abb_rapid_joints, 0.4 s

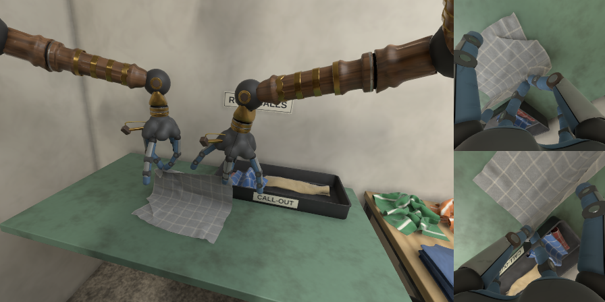R joints 38 77 -113 110 66 -61 78, 600 -42 134, 9 20 -98, 100 0 10, 0, tips 0 -7 182, 116 0 177, 0 12 184, -116 0 177. L joints 49 74 -109 108 70 -76 -24, 607 191 134, 0 -3 -100, -6 100 -3, 0, tips 0 9 177, 116 0 177, 1 -11 176, -115 0 177. Torso joints 479. Base. Camera -42 -196 485, 90 22 -36, 26 -96 6
T_ROB_R: MoveAbsJ [37.6,76.9,-112.6,109.6,65.9,-61.5,78.5], vmax, fine, tool0;
T_ROB_R: g_MoveTo 0.0;
T_ROB_R: Set_thumb [0.0,-7.2,182.3];
T_ROB_R: Set_index [115.8,0.2,176.8];
T_ROB_R: Set_middle [0.2,11.8,184.1];
T_ROB_R: Set_ring [-115.6,0.0,177.0];
T_ROB_L: MoveAbsJ [49.4,74.2,-108.8,107.6,69.7,-75.9,-23.6], vmax, fine, tool0;
T_ROB_L: g_MoveTo 0.2;
T_ROB_L: Set_thumb [0.0,9.0,177.4];
T_ROB_L: Set_index [116.0,0.1,176.9];
T_ROB_L: Set_middle [0.6,-10.8,176.4];
T_ROB_L: Set_ring [-114.9,-0.1,176.8];
Set_torso [479.0];
Set_base [0.0,0.0,0.0];

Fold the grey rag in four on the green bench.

T_ROB_R: MoveAbsJ [38.7,75.4,-115.9,116.4,54.4,-63.7,87.8], vmax, fine, tool0;
T_ROB_R: Set_thumb [0.0,9.4,173.5];
T_ROB_R: Set_index [116.1,0.2,176.7];
T_ROB_R: Set_middle [0.2,-12.8,170.9];
T_ROB_R: Set_ring [-115.9,0.0,177.2];
T_ROB_L: MoveAbsJ [51.5,73.7,-111.5,111.9,67.3,-75.4,-20.5], vmax, fine, tool0;
T_ROB_L: g_MoveTo 0.0;
T_ROB_L: Set_thumb [0.0,0.7,172.8];
T_ROB_L: Set_index [116.1,0.1,177.0];
T_ROB_L: Set_middle [0.2,-0.7,170.8];
T_ROB_L: Set_ring [-114.9,-0.1,176.7];
